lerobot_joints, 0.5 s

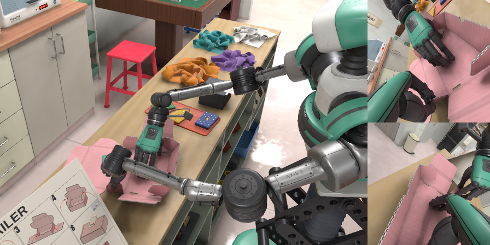R joints 58 21 -55 69 79 -65 -50, 558 -21 13, 2 3 -100, 18 98 3, 96, tips 15 -16 122, 21 105 124, 4 109 123, -13 107 122, -28 103 103. L joints 75 25 -70 51 98 -58 -77, 655 114 44, 26 3 -96, -8 100 1, 0, tips 15 -38 123, 23 -51 126, 7 -52 124, -10 -40 64, -21 -39 57. Torso joints 250. Base. Camera 410 885 873, 5 -80 -59, -99 -10 5
{"right_j1.pos": 58.4, "right_j2.pos": 21.3, "right_j3.pos": -54.9, "right_j4.pos": 69.4, "right_j5.pos": 78.6, "right_j6.pos": -65.2, "right_j7.pos": -49.7, "right_grip.pos": 100, "right_thumb_x.pos": 14.8, "right_thumb_y.pos": -15.9, "right_thumb_z.pos": 121.6, "right_index_x.pos": 21.0, "right_index_y.pos": 104.7, "right_index_z.pos": 124.4, "right_middle_x.pos": 3.7, "right_middle_y.pos": 108.8, "right_middle_z.pos": 123.0, "right_ring_x.pos": -12.6, "right_ring_y.pos": 107.1, "right_ring_z.pos": 121.8, "right_little_x.pos": -27.9, "right_little_y.pos": 103.4, "right_little_z.pos": 102.8, "left_j1.pos": 74.6, "left_j2.pos": 25.1, "left_j3.pos": -69.9, "left_j4.pos": 51.4, "left_j5.pos": 98.1, "left_j6.pos": -58.1, "left_j7.pos": -76.9, "left_grip.pos": 0, "left_thumb_x.pos": 15.2, "left_thumb_y.pos": -38.3, "left_thumb_z.pos": 123.3, "left_index_x.pos": 23.1, "left_index_y.pos": -51.2, "left_index_z.pos": 125.7, "left_middle_x.pos": 7.0, "left_middle_y.pos": -51.7, "left_middle_z.pos": 123.8, "left_ring_x.pos": -9.8, "left_ring_y.pos": -40.1, "left_ring_z.pos": 63.6, "left_little_x.pos": -21.3, "left_little_y.pos": -39.3, "left_little_z.pos": 57.3, "t1.pos": 249.8, "forward.pos": 0.0, "left.pos": 0.0, "turn_left.pos": 0.0}

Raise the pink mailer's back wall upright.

{"right_j1.pos": 57.8, "right_j2.pos": 20.3, "right_j3.pos": -55.6, "right_j4.pos": 66.5, "right_j5.pos": 78.5, "right_j6.pos": -65.0, "right_j7.pos": -51.4, "right_grip.pos": 94, "right_thumb_x.pos": 15.0, "right_thumb_y.pos": 4.1, "right_thumb_z.pos": 126.6, "right_index_x.pos": 21.0, "right_index_y.pos": 97.3, "right_index_z.pos": 126.4, "right_middle_x.pos": 3.9, "right_middle_y.pos": 101.8, "right_middle_z.pos": 126.0, "right_ring_x.pos": -12.6, "right_ring_y.pos": 107.5, "right_ring_z.pos": 122.0, "right_little_x.pos": -28.2, "right_little_y.pos": 104.5, "right_little_z.pos": 101.5, "left_j1.pos": 73.5, "left_j2.pos": 32.0, "left_j3.pos": -73.3, "left_j4.pos": 64.8, "left_j5.pos": 95.2, "left_j6.pos": -49.8, "left_j7.pos": -71.9, "left_grip.pos": 0, "left_thumb_x.pos": 19.3, "left_thumb_y.pos": -68.0, "left_thumb_z.pos": 108.1, "left_index_x.pos": 18.1, "left_index_y.pos": -32.2, "left_index_z.pos": 116.7, "left_middle_x.pos": 4.6, "left_middle_y.pos": -37.7, "left_middle_z.pos": 116.0, "left_ring_x.pos": -9.7, "left_ring_y.pos": -40.1, "left_ring_z.pos": 59.0, "left_little_x.pos": -20.8, "left_little_y.pos": -39.5, "left_little_z.pos": 54.2, "t1.pos": 249.1, "forward.pos": 0.0, "left.pos": 0.0, "turn_left.pos": 0.0}
